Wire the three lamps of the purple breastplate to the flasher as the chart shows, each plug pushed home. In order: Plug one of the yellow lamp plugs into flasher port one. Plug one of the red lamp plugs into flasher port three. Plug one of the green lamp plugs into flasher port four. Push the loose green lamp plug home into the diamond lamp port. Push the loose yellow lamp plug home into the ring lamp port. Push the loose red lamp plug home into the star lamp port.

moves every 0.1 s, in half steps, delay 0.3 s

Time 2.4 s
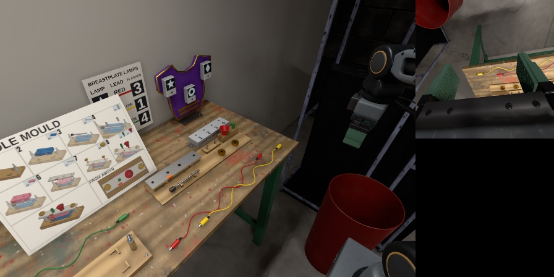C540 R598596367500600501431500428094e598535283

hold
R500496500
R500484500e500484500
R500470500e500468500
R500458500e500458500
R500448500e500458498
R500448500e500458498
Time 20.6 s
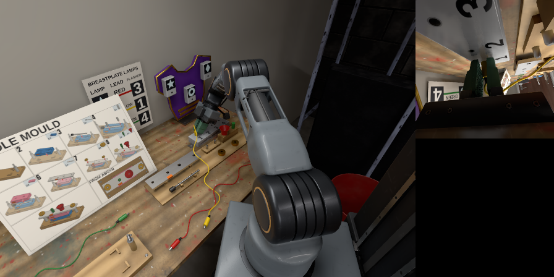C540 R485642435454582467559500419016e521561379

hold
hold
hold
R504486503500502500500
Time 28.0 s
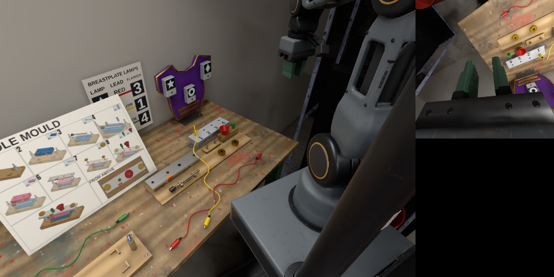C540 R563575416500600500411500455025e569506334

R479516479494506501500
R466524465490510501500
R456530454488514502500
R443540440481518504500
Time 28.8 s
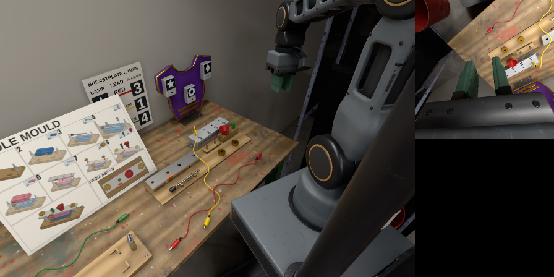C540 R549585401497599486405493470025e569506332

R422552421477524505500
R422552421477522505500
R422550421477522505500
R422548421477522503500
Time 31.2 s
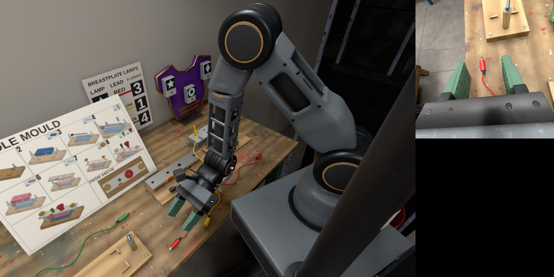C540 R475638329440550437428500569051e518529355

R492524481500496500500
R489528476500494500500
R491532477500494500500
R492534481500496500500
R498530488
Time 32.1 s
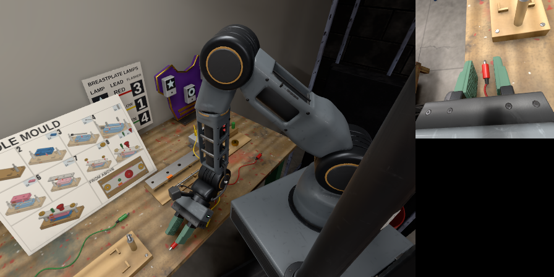C540 R473648322444550434424500565028e508539353

hold
hold
R500504500
R500508500500500500472
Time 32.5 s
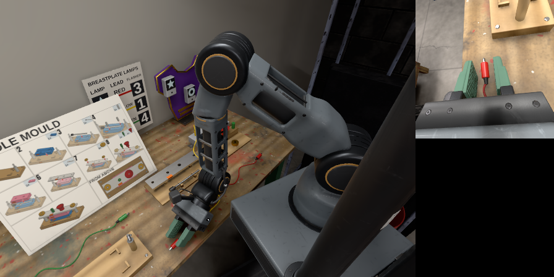C540 R473650322444550434424500565028e507541353

hold
hold
hold
hold
hold
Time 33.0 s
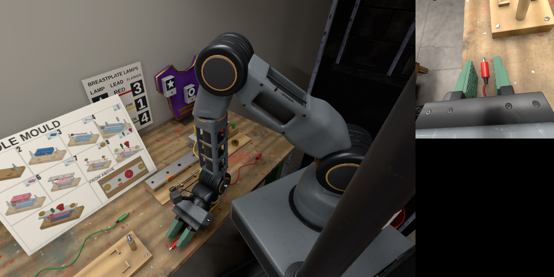C540 R473650322443549434424499565028e507541353

hold
hold
hold
hold
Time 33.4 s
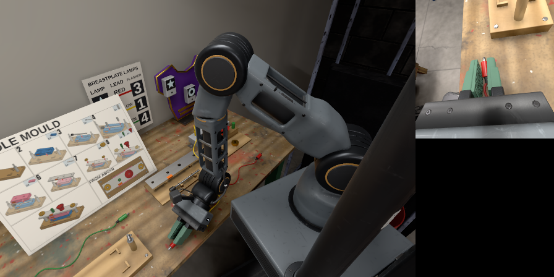C540 R472650322443549434424499565011e507541353

R502496500503500492500
R503484506508502487500
R506468519514504484500
R510458534517506480500
R511450556520506474500
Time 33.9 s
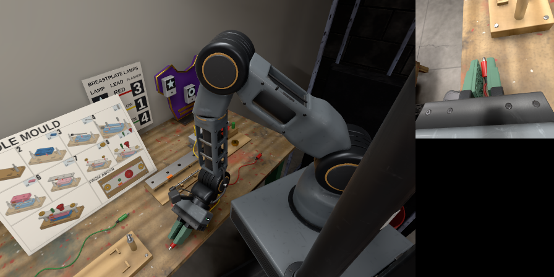C540 R473649323445554436425501566011e509538352

R514442577522506471500
R518438593522508471500
R519440601522508473500
R518446607522506473500
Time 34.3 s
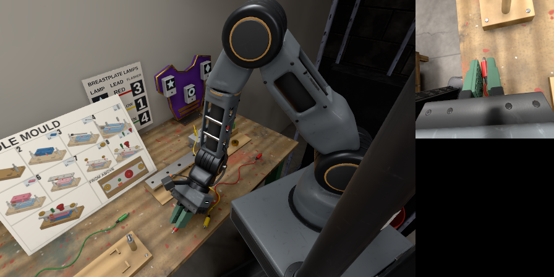C540 R475638334454571447428505569011e524523350

R517448611522506473500
R521452614520506474500
R523456614519506476500
R523460618519506476500
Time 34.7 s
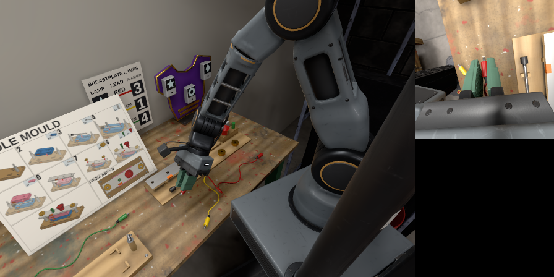C540 R479626356467586462433507574011e539515350

R523462618518504474500
R522466620518504474500
R522470622520506474500
R524478622520506474500
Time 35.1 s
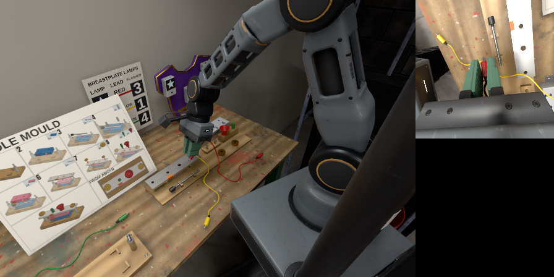C540 R484617381481595475438508578011e543514353

R526484623520506474500
R526492623520506474500
R526500623522506473500
R524512620522506471500
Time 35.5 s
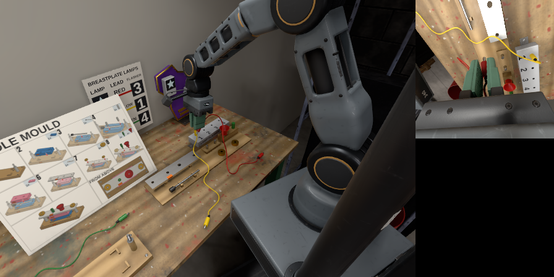C540 R489611407498599489443508582011e541518361

R525526616522508469500
R524546606525508467500
R522564592527506467500
R517572567524506471500
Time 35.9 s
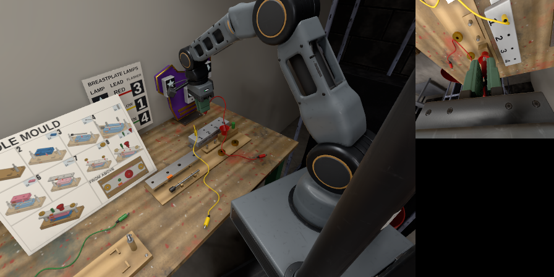C540 R494613433518598504449506586011e534527373

R513574542519504476500
R507566523513504481500
R505556511510502487500
R503542504505500493500
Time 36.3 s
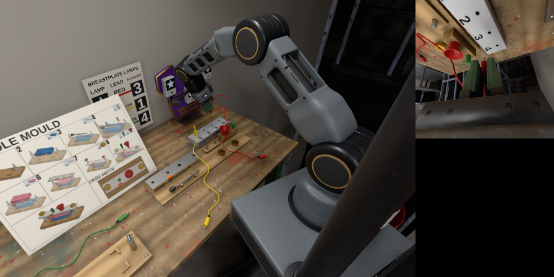C540 R498627448538590519454501589011e527541382

R502528500503500496500
hold
R500504500
hold
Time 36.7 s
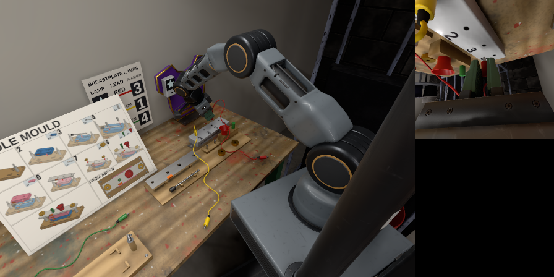C540 R498636450544587522455500589011e523548385

hold
hold
hold
hold
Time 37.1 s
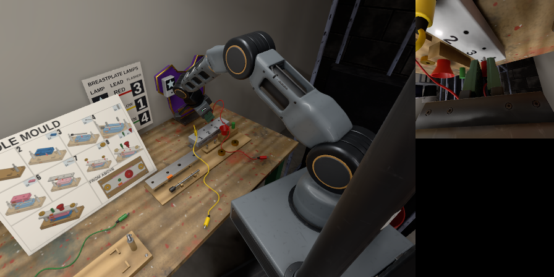C540 R498637450544587522455500589011e523548385

hold
hold
hold
hold
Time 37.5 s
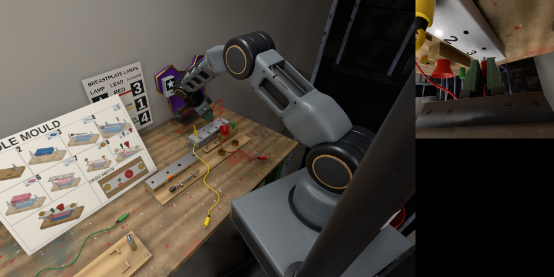C540 R498637450544587522455500589011e523548385

hold
R500504500
R498510500
R498512502
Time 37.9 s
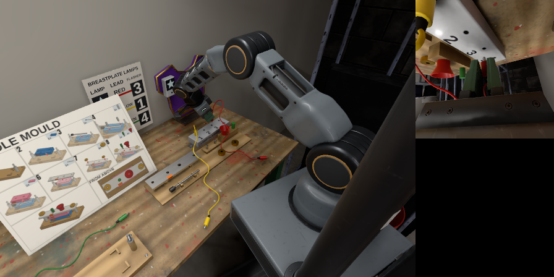C540 R498637450544587522455500589011e523548385

R498512502
R500510500
R500510498
R500510500
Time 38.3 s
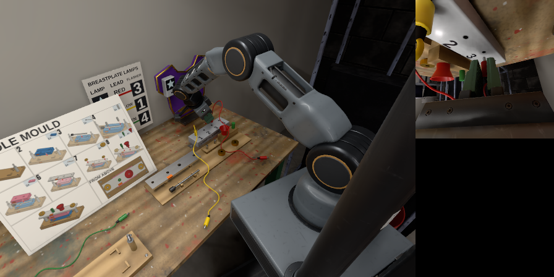C540 R498639450544587522455500589011e523550385

R500510500
R500510500
R500512500
R500516500
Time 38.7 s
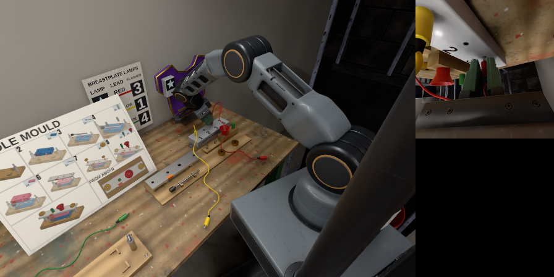C540 R498641450545587522455500589011e522551386

R502518500
R502520500
R502524500
hold
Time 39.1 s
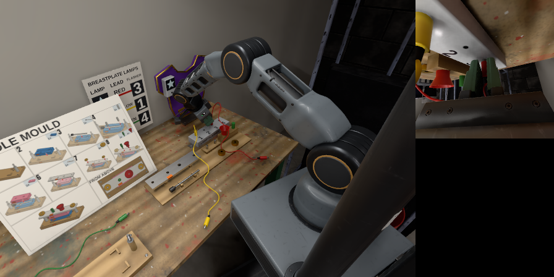C540 R498642450545586523455500589011e522552386

hold
R500506500
R500496500
hold
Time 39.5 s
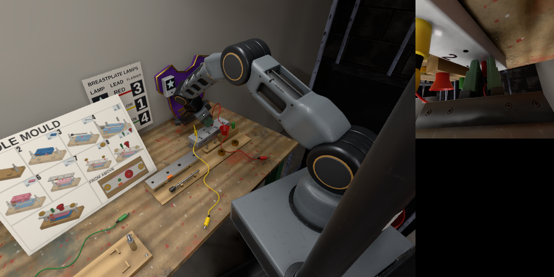C540 R498643450545586523455499589011e521553386

R500494500
hold
hold
R500494500500500498514
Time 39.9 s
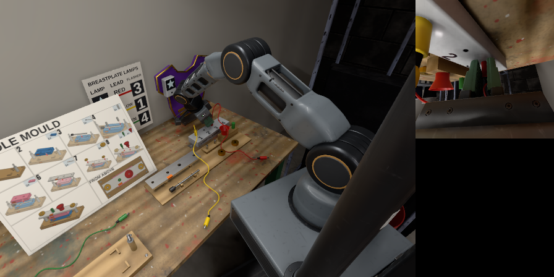C540 R498643450544587522455500589011e522552386

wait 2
R500494498502500500500
hold
R500504500
hold
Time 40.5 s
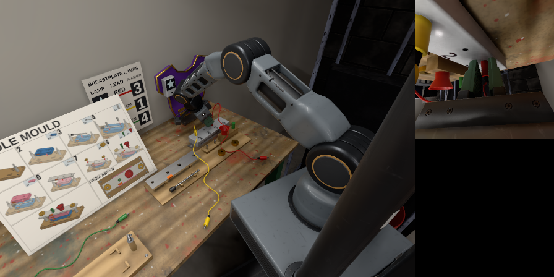C540 R498642450545587522455500589023e522552386

hold
hold
R496484497
R491468495
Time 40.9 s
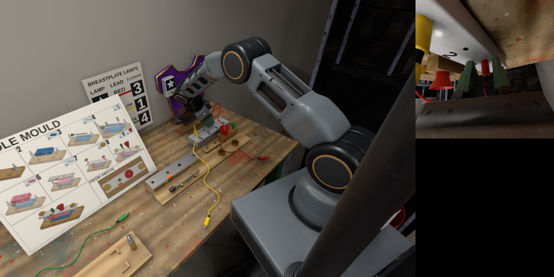C540 R498642450544587523455500589025e522552386

R483448488498498502500
R478434481496496503500
R466420467495494505500
R454414451495494507500
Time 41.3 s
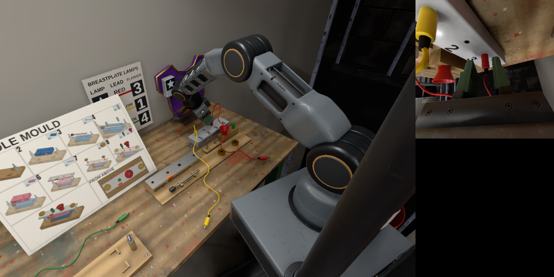C540 R496636449544587523455500589025e522548384

R446418432495494507500
R442432420495492507503
R438450409495492507500
R434466402493494505500
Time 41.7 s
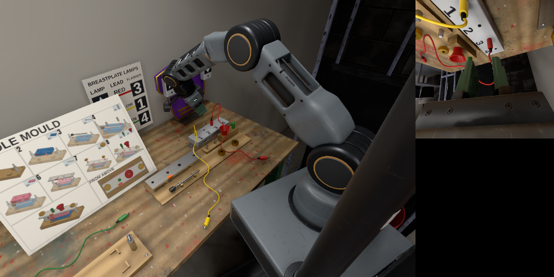C540 R487619438538590521450501587025e523538375

R435482397493494505500
R435492395495492507500
R436504393495492507500
R438512393495494507500
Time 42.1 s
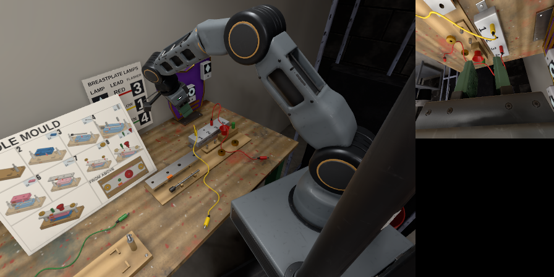C540 R471610415532593520445501583028e521531364

R440522393493494505500
R441526395493494505500
R441532395495494507500
R441536395495494507500
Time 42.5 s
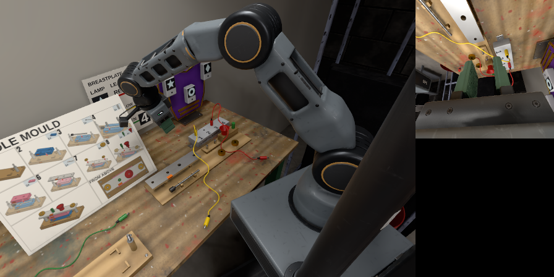C540 R460612394527594518441502581028e517530355

R443540396495494507500
R443544398495492507500
R447550400493492507500
R448554402493492509500
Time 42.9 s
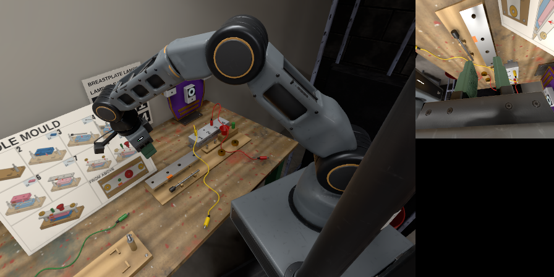C540 R446621369521596516436501577028e510534346

R453554411495492509500
R458552422495492509500
R466548437493492509500
R474542452493494507500
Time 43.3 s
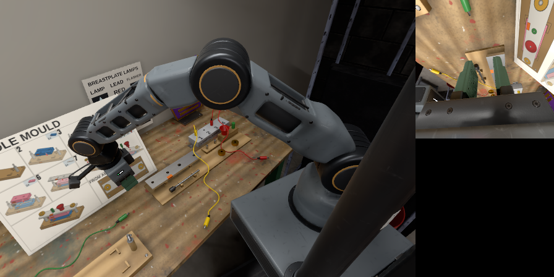C540 R436631350516598513432501574028e503542338

R482534467495494507500
R488526482495494505500
R495514493497496504500
hold
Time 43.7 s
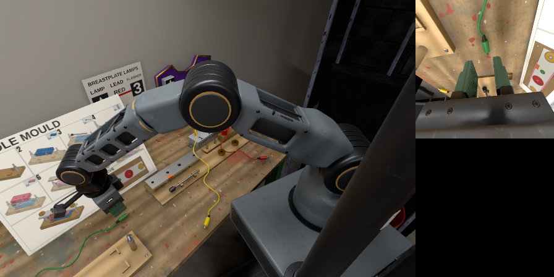C540 R430640339510599510429500570028e499549333

R502500500
hold
R500502500
R498512502
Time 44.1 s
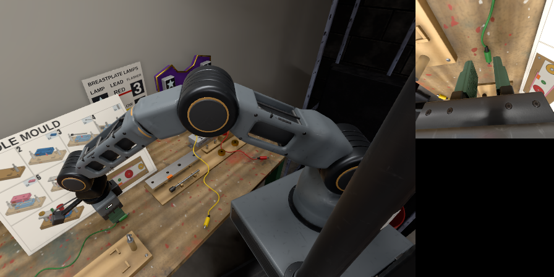C540 R430642338508599509427500569028e499549333

R499522504
R499536506
R497544506
R497542504
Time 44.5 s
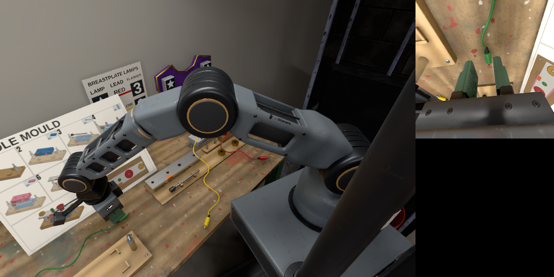C540 R430644338508599509427500569028e498551333

R498532502
R500520502
R502512502
R500506500
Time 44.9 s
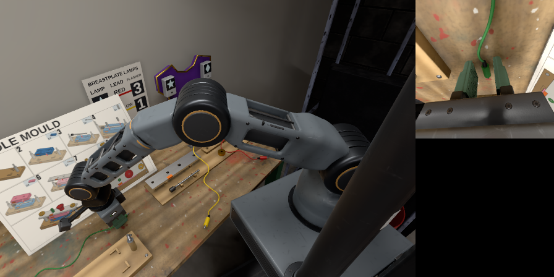C540 R429653339508599509427500569028e495556334

hold
hold
R500504500500500500472
R500500500
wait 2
